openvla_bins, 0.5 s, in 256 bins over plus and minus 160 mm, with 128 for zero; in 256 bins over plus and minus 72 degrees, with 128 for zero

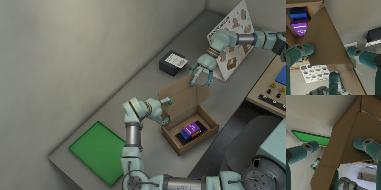R 249 -58 1322, -47 84 29, 50 52 -70, 71, tips 0 -37 147, 40 25 148, -38 24 148. L 95 64 1238, 54 3 84, -80 -27 53, 64, tips 0 36 147, 38 -25 148, -33 -19 147. Base. Camera 1208, -8 -63 -77

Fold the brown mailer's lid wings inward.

141 92 115 138 124 120 146 128 122 128 130 128 127 123 129 127 105 120 96 128 125 141 136 128 136 128 131 128 128 123 125 128 128 128 128
